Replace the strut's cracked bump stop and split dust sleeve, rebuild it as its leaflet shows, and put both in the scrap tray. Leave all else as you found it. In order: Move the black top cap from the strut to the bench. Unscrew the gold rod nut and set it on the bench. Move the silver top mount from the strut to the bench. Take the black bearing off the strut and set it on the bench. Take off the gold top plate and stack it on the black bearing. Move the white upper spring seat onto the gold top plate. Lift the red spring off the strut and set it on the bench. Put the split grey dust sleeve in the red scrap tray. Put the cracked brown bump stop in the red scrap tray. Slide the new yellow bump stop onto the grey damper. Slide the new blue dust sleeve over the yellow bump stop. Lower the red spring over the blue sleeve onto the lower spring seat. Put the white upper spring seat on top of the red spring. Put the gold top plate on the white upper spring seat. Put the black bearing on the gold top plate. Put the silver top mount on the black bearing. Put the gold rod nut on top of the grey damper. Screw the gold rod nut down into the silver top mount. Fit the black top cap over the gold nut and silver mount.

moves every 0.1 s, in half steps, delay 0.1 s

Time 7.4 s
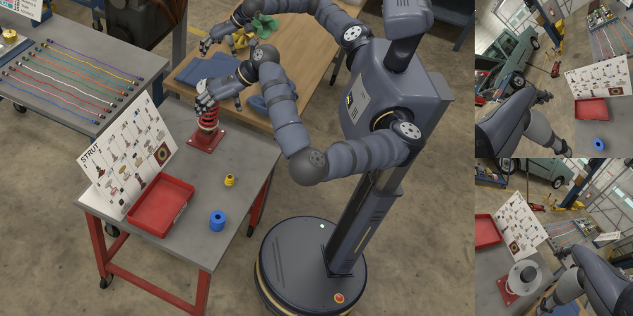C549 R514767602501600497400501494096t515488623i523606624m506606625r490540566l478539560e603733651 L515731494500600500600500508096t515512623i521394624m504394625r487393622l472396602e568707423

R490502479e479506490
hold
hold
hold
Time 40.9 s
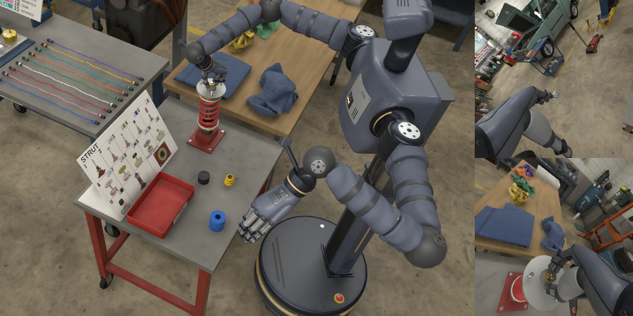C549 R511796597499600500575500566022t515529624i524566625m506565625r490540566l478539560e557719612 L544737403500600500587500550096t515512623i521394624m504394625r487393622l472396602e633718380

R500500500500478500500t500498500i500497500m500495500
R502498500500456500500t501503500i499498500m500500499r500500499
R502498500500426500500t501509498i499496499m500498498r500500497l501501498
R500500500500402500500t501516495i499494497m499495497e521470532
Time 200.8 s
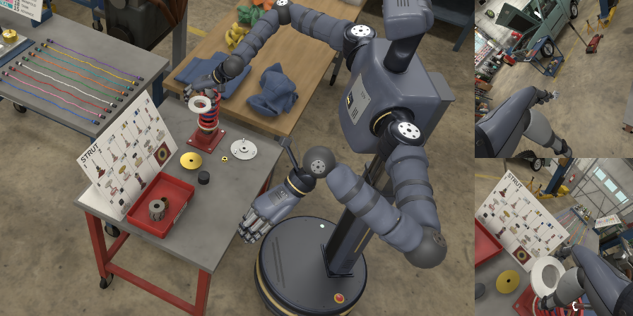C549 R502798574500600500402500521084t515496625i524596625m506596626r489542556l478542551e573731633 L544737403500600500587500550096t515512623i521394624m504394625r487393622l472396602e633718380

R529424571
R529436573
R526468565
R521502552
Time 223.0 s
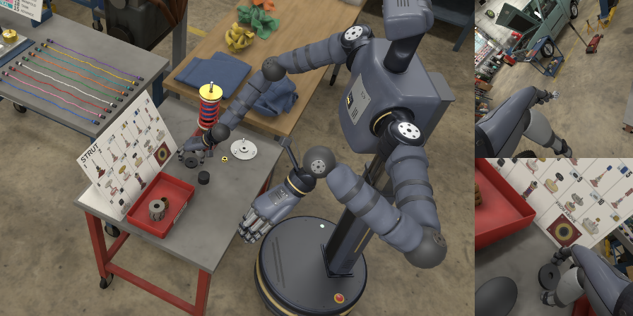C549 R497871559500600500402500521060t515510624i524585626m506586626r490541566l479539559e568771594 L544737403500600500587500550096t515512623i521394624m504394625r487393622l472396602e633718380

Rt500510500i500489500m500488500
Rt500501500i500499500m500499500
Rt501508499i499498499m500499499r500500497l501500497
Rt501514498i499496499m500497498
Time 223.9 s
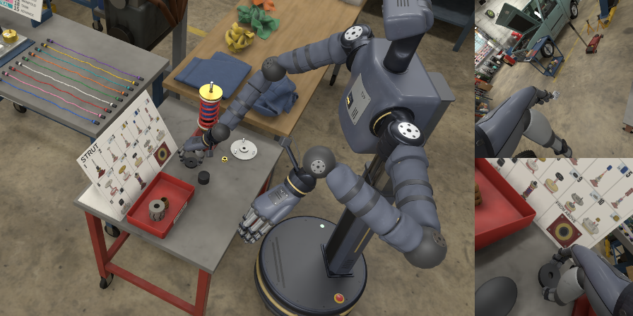C549 R497871559500600500402500521046t515516624i524578625m506577625r490540562l479539556e568771594 L544737403500600500587500550096t515512623i521394624m504394625r487393622l472396602e633718380

hold
R500498500r500501497l500500498
R500486500
R500470500r500501498l500501498
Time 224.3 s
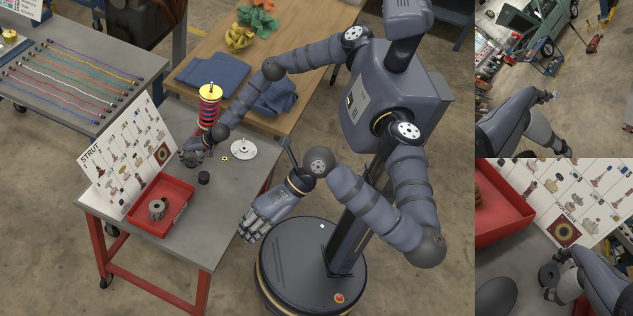C549 R497871559500600500402500521046t515516625i524578625m506577625r490540558l479539553e568771594 L544737403500600500587500550096t515512623i521394624m504394625r487393622l472396602e633718380

R500446500e489466535
R500426502e486454545
R502410504r499501499l500501499e489448553
R504400504e493446556
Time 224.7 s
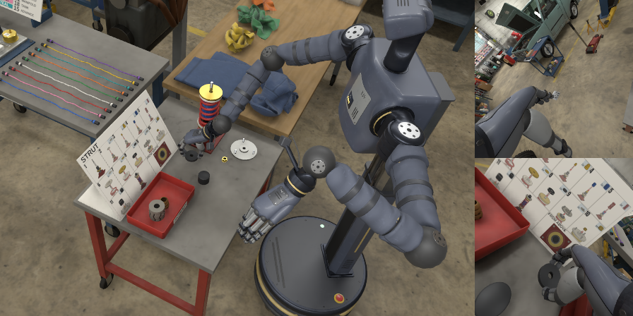C549 R497858559500600500402500521046t515516625i524578625m506577625r490541557l478540552e566764602 L544737403500600500587500550096t515512623i521394624m504394625r487393622l472396602e633718380

R503392508e493442554
R503392510r500502499l500501500e497442550
R505394515e503444549
R506394519e507446547
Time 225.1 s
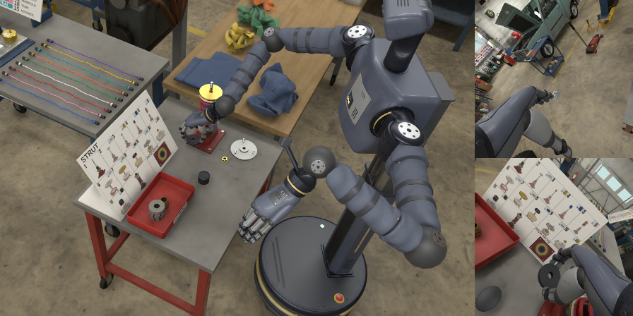C549 R498835561500600500402500521046t515516625i524578625m506577625r490543556l478542551e565752614 L544737403500600500587500550096t515512623i521394624m504394625r487393622l472396602e633718380

R510394523e511444547
R511396527e516446546
R513398533e522448546
R514400540e528450547
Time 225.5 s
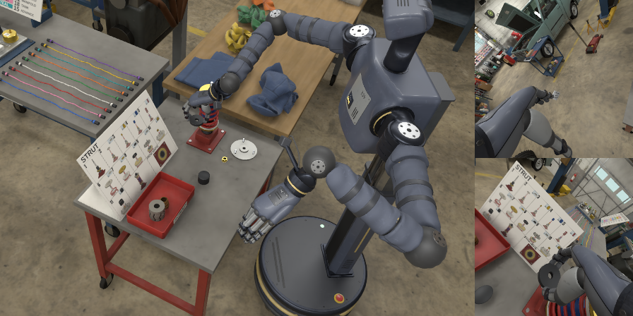C549 R500812566500600500402500521046t515516625i524578625m506577625r490543556l478542551e568740624 L544737403500600500587500550096t515512623i521394624m504394625r487393622l472396602e633718380

R517404548e534450548
R519410554e541450550
R522416562
R525422569
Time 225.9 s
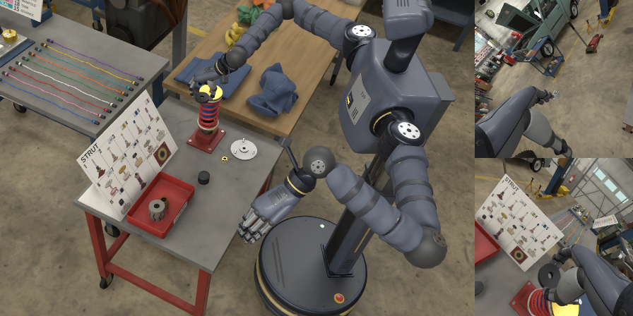C549 R504792577500600500402500521046t515516625i524578625m506577625r490543556l478542551e575729635 L544737403500600500587500550096t515512623i521394624m504394625r487393622l472396602e633718380

R527436571
R527454569
R523490556
R514522540
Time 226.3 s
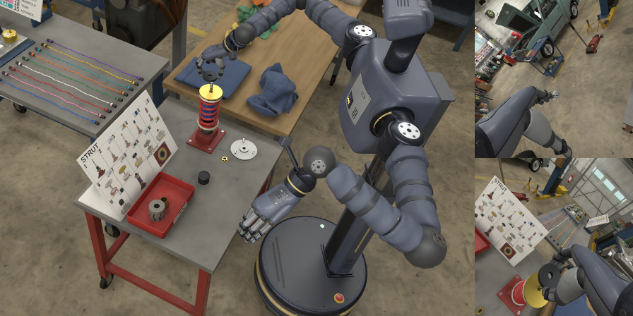C549 R510780592500600500402500521046t515516625i524578625m506577625r490543556l478542551e589724645 L544737403500600500587500550096t515512623i521394624m504394625r487393622l472396602e633718380

R508542523
R503546510
R500532502
hold
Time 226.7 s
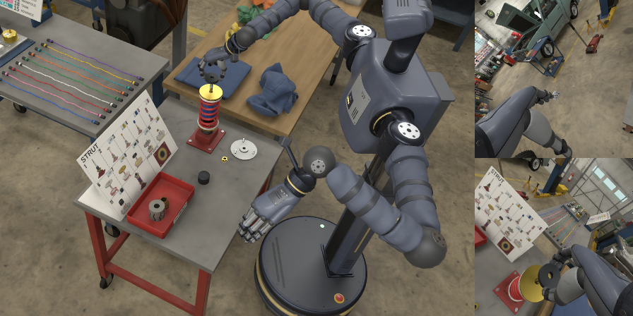C549 R511789597500600500402501521046t515516625i524578625m506577625r490543556l478542551e593725648 L544737403500600500587500550096t515512623i521394624m504394625r487393622l472396602e633718380

hold
hold
hold
R502512502
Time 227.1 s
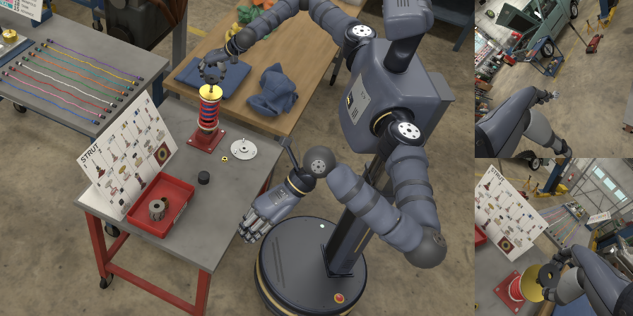C549 R511789597500600500402500521046t515516625i524578625m506577625r490543556l478542551e593726648 L544737403500600500587500550096t515512623i521394624m504394625r487393622l472396602e633718380

R502524502
R502536502
R500540500500500502500
R502542500
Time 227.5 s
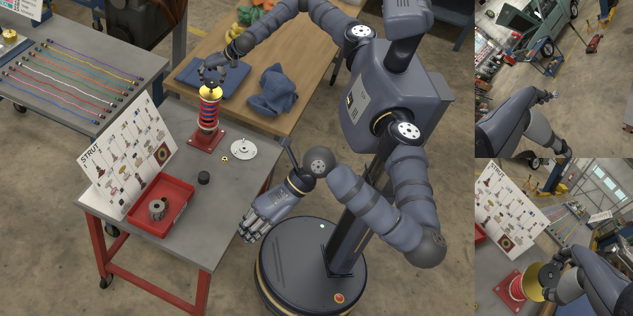C549 R511795597500600500402500521046t515516625i524578625m506577625r490543556l478542551e593727647 L544737403500600500587500550096t515512623i521394624m504394625r487393622l472396602e633718380

R502536500e492504495
R500528500
R500520500t502515497i498491499m500494499
hold
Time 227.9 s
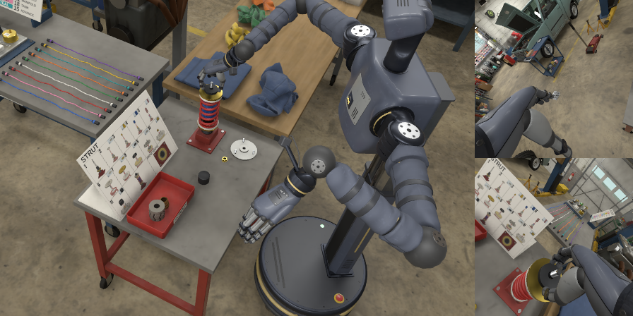C549 R511803597500600500402500521046t515516625i524578625m506577625r490543556l478542551e591729646 L544737403500600500587500550096t515512623i521394624m504394625r487393622l472396602e633718380

R500502500
hold
R500500500
Rt501511498i500493499m500495499
Rt500504500i500498500m500498500
Rt500499500i500501500m500501500
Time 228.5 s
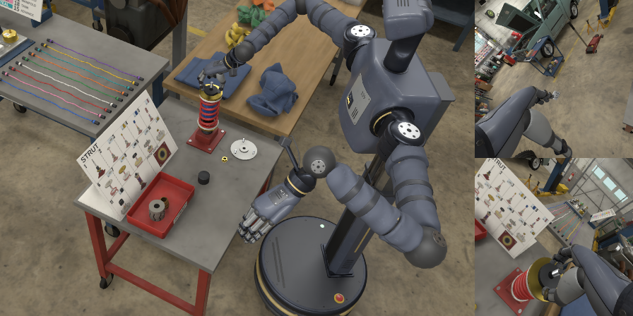C549 R511803597499600500402500521047t516516624i524578625m506577625r490543556l478542551e591729646 L544737403500600500587500550096t515512623i521394624m504394625r487393622l472396602e633718380

Rt500498500i500502500m500502500
Rt500497500i500503500m500504500
Rt500496500i500504500m500504500
Rt500492500i500507500m500508500r500498503l501498503
Rr500496505l500499503
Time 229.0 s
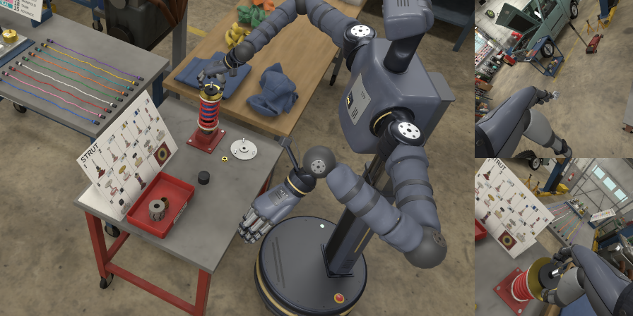C549 R511803597499600500402500521055t516512624i524582626m506582625r490543556l478542551e591729646 L544737403500600500587500550096t515512623i521394624m504394625r487393622l472396602e633718380

Rr500499505l501498505
Rt499499500r500499503l500499503
R500498500r500500502l500500502
R500486500r500500502l500500502
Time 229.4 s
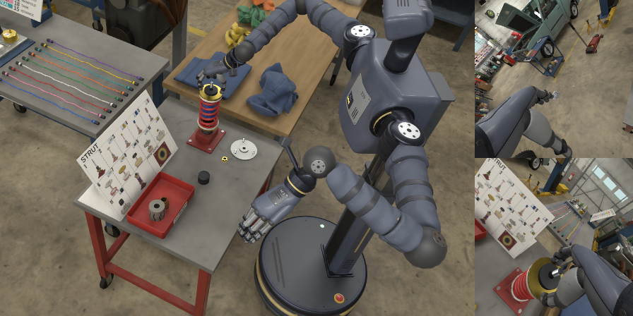C549 R512803597499600500402500521066t515506624i524587626m506587625r490541561l478540556e591729646 L544737403500600500587500550096t515512623i521394624m504394625r487393622l472396602e633718380

R500470500r500500502
R500454500r500500502
R500446500r500500502l501500502
R500452500r500500502
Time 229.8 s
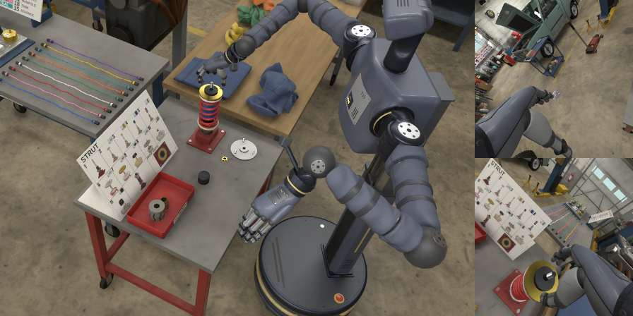C549 R511796597499600500402499521066t515507624i524587626m506587625r490541564l478540558e592728647 L544737403500600500587500550096t515512623i521394624m504394625r487393622l472396602e633718380

R500464500r500500502
R500482500l500499501
R500494500
hold
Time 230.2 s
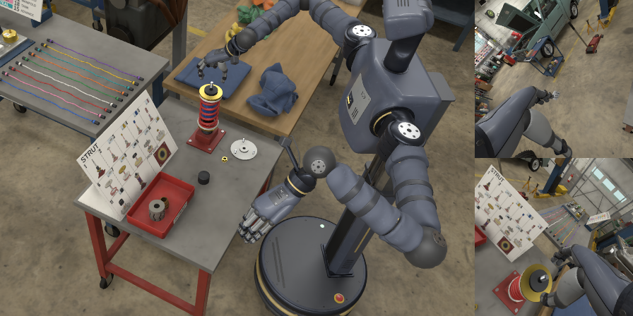C549 R511790597499600500402500521066t515507624i524587626m506587625r490540566l478539560e593726648 L544737403500600500587500550096t515512623i521394624m504394625r487393622l472396602e633718380

hold
Rt500499500i500501500m500499500
Rt500495501i498506501m499487496
Rt500489500i495512500m499466480
Rt500485499i493515498m500461462
Rt500486498i493512497m501471459
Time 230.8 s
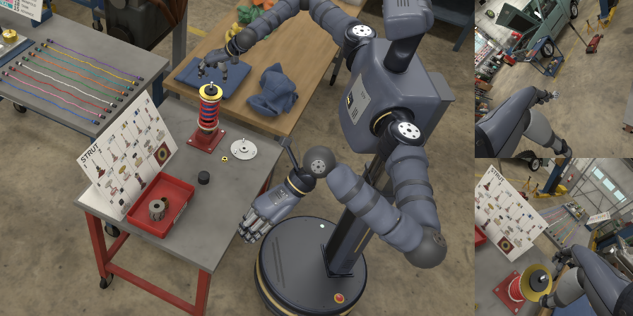C549 R511790597499600500402500521065t515499625i520596626m505563614r490540566l478539560e593726648 L544737403500600500587500550096t515512623i521394624m504394625r487393622l472396602e633718380

Ri496507498
hold
Rm500499494
Rm500500495
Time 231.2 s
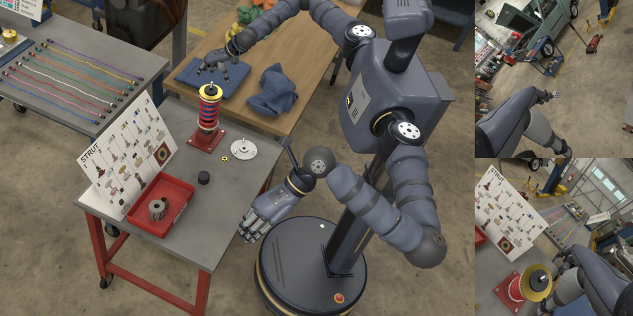C549 R511790597499600500402500521072t515487623i515606624m506543579r490540566l478539560e593726648 L544737403500600500587500550096t515512623i521394624m504394625r487393622l472396602e633718380

hold
hold
Rt501508502i500486502
Rt501512502i500483499
Rt500511501i500484497
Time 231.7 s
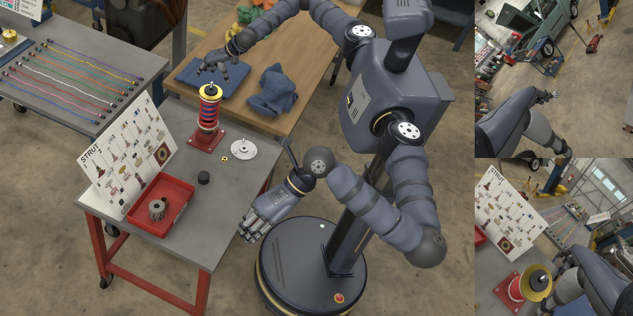C549 R511790597499600500402500521069t515489623i515603624m506543574r490540566l478539560e593726648 L544737403500600500587500550096t515512623i521394624m504394625r487393622l472396602e633718380

Rt500510499i500488487
Rt500509494i500495492
Rt500512487i500497492
Rt501511488i500499499
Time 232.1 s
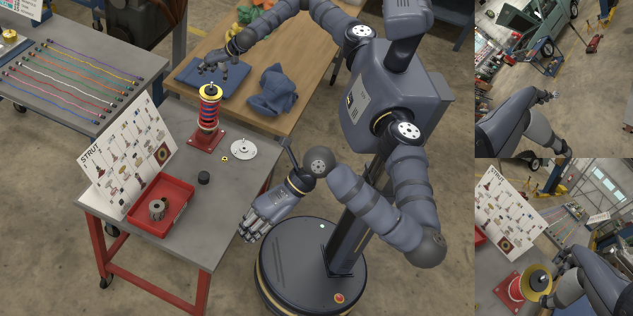C549 R511790597499600500402500521044t515504623i515582615m506543574r490540566l478539560e593726648 L544737403500600500587500550096t515512623i521394624m504394625r487393622l472396602e633718380

Rt500507499i500495497m500500499r500500499l501501499
Rt499498502i500497496m500501500r500499500l501500500
Rt499500495
Rt499501496i500500501m500500499r500499500
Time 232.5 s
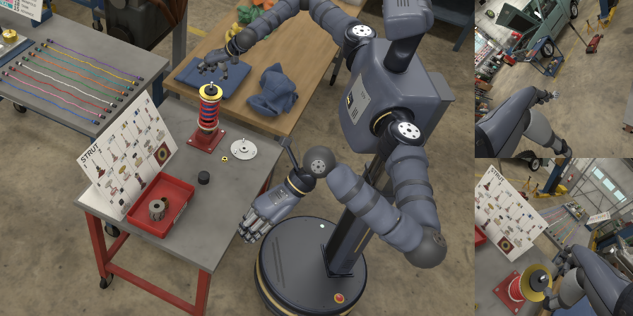C549 R511790597499600500402500521032t516514616i515579612m506543574r490540565l479539559e593726648 L544737403500600500587500550096t515512623i521394624m504394625r487393622l472396602e633718380

Rt500500496i500501499m500499500r500501500
Rt500500501i500498499r500501500
Rt500504500i501495497m500500499r500501498l500501498
R502486500500502500500t500500499i500499500m500501500r500500501l500501500
R504462500500506500500t500504498i500498499m500500499r500500499l500500499
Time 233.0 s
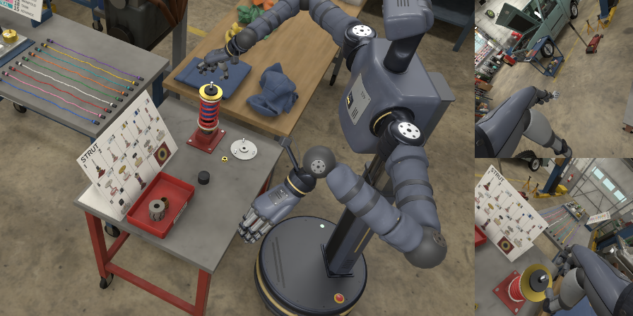C549 R511790597499600500402500521031t515514612i516577609m506543574r490540565l479539559e593726648 L544737403500600500587500550096t515512623i521394624m504394625r487393622l472396602e633718380

R513452495500510500500t500499497i499504501m500500501r500500501l500500501
R527458491500510500500i500503500
R544482484498512500500l500500501
R558512480498514500500
